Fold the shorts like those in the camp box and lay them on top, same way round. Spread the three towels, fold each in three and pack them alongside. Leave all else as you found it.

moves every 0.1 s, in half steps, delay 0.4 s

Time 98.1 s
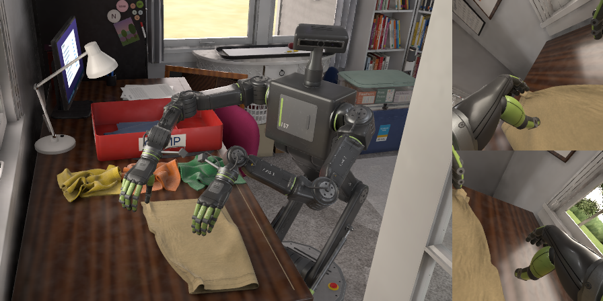C527 R440707564492598481467479408067t516507625i521589626m504590625r487592622l472592608e467663670 L493707542489598482542521588055t515484625i521415626m504411625r488407622l472406607e580692566

R534520494508466502500 L530520549509478500500
R532522493508468502500 L525520547509480500500e495510511
R525518494506474501500 L516516541506486501500e502450463
R519514498504482500500 L518514524504488500500e507420442
R516512499504484500500 L523514513505486498500e504444462
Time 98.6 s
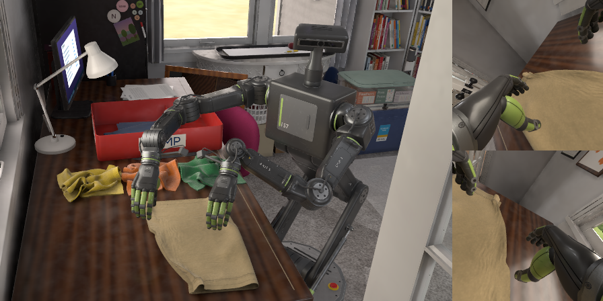C527 R448710562499599487493487401075t514502624i521592626m504591625r487592622l472592608e469665664 L500710553496599488524513596074t515498625i521408625m504408625r488407622l472406607e578695570

R516512499504484500500 L518514517505488498500e498472486
R519514498504484500500 L515514525505490498500e496474489
R521516499504482500500 L516518527507488499500e493470490
R521518499504482500500 L515518525506488501500e495474491
R518512499504484502500 L511512518504490500500e493482497
